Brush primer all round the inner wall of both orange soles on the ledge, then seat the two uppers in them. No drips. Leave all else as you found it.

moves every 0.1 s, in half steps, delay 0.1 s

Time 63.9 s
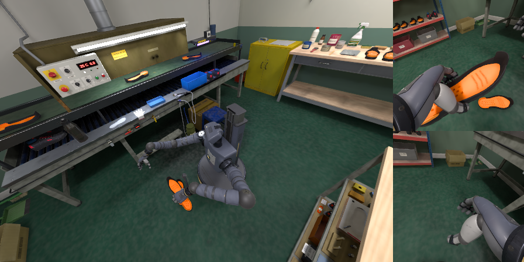C544 R354755407508591458400507496074t515502624i521591626m504591625r488592622l473590609e409763478 L438755347481591538586496551065t515495624i521413626m504416626r488417621l473412610e544697315

hold
hold
R500506500t500499500i500501500m500501500r500501500l499504498
R510528501500498500500t500490500i500510500m500510500r500510500l500507497
R522554500500496500500t500483497i501517497m500518498r500514499l499517491
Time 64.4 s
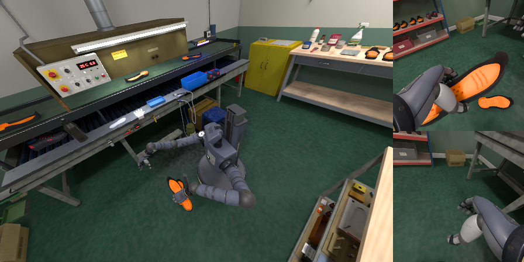C544 R354757407508591458400507495075t515502625i521592626m504592626r488592622l473590609e409765478 L438756348481591538586496551065t515495624i521413626m504416626r488417621l473412610e544699315

R532582501500494500500t500481495i500518495m500519496r500518496l499517491
R540598503500492500500r500513496
R541604505499490498500i500506497
R542604502499490498500
R542604502502490499500l500503498
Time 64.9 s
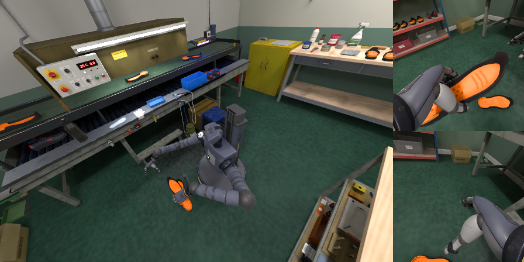C544 R365784407511590459401507487096t515481620i521612620m504612622r487613618l473604602e417785489 L438756348481591538586496551065t515495624i521413626m504416626r488417621l473412610e544699315

R542604502502490499500
R542604502499492498500l499504497
R540604503499492498500e542546540
R540604503500490500500e541540538
R542604502500490500500l499504497e542540533
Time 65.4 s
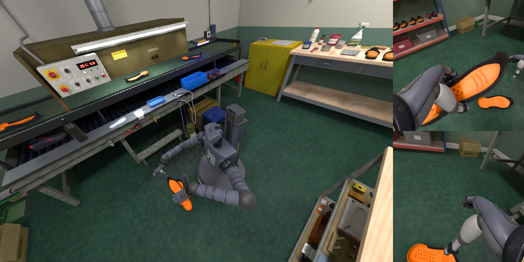C544 R376810408515590460402507480096t515481620i521612620m504612622r487613618l473605601e426797497 L438756348481591538586496551065t515495624i521413626m504416626r488417621l473412610e544699315

R542604502500492500500e543538527
R542602502500492500500
R542604502500490500500
R542606502501490497500
R542604502499492498500l499504497
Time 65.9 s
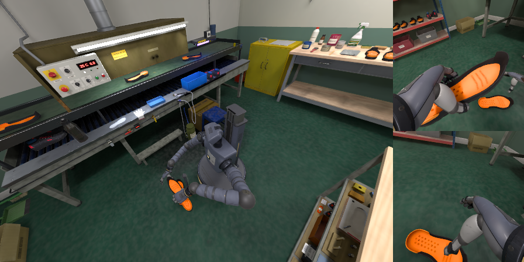C544 R387838408519590462405508471096t515481620i521612620m504612622r487613618l473606601e438807504 L438756348481591538586496551065t515495624i521413626m504416626r488417621l473412610e544699315

R542604502500492500500
R540604503500492500500
R540600503500492500500
R534584502500492500500l499504497
R524564501500494500500
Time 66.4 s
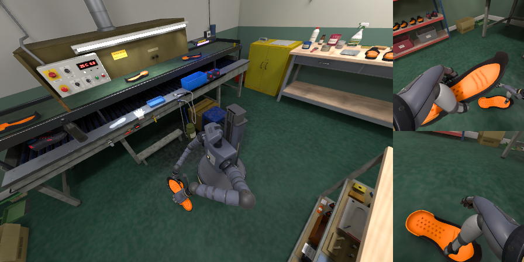C544 R399868409523590464408509463096t515481620i521612620m504612622r487613618l473607600e450815506 L438756348481591538586496551065t515495624i521413626m504416626r488417621l473412610e544699315

R513536501
Rl499504497
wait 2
Rl500502499
R500500500
R502502499
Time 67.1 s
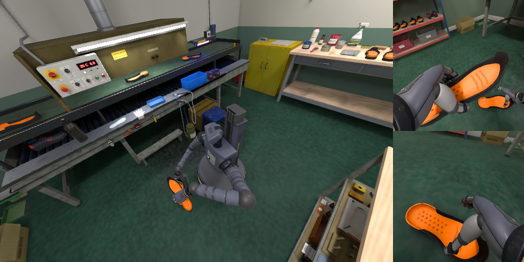C544 R401873409523590464408509462096t515481620i521612620m504612622r487613618l472610598e452816506 L438756348481591538586496551065t515495624i521413626m504416626r488417621l473412610e544699315

R504510495
R508522490l500499500
R511534488499500503500e508508486
R512540485
R514542481499500503500
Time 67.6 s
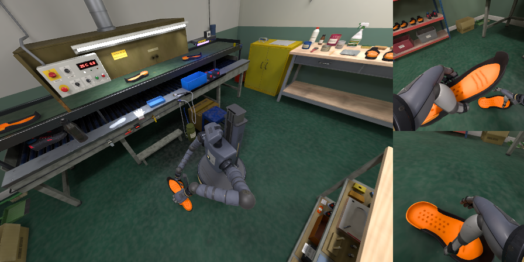C544 R403878407523590464408508462096t515481620i521612620m504612622r487613618l472610598e453817504 L438756348481591538586496551065t515495624i521413626m504416626r488417621l473412610e544699315

R514544481499500503500l500500501
R514544481498500504500
R513542483
R510536486
R508526490499500503500
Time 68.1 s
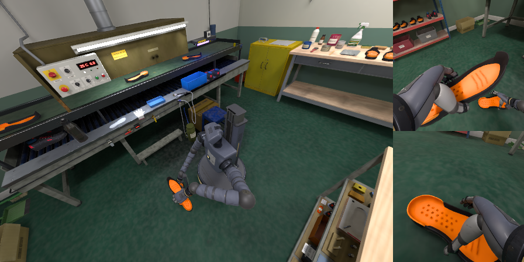C544 R406890402521590463408505461096t515481620i521612620m504612622r487613618l472610598e457821497 L438756348481591538586496551065t515495624i521413626m504416626r488417621l473412610e544699315

R506514494l500501499
R502504499
Rl500499500
hold
Rl500499500
Rt500507504i500496503m500496503r500497503l499497502
